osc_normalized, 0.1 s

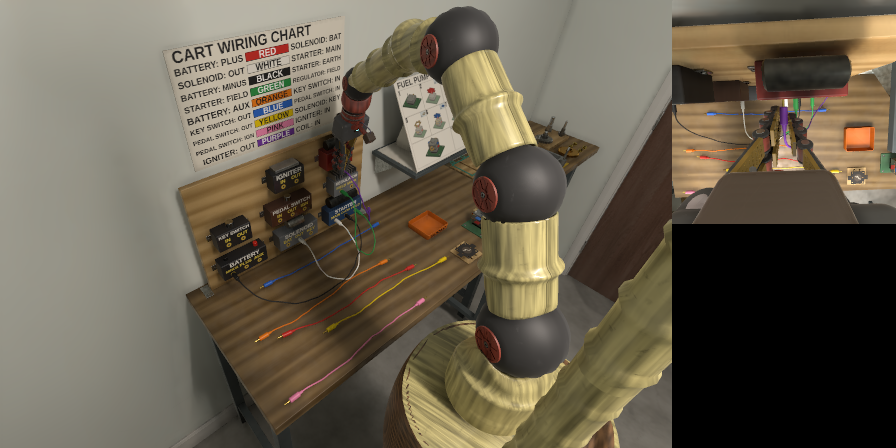R 663 -361 1200, 22 -5 -97, -21 -98 0, 11. Camera 45 434 1833, 47 -59 -65, -78 -63 1

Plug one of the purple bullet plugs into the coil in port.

[0.000, 0.000, 0.000, 0.000, 0.000, 0.000, 1.00]
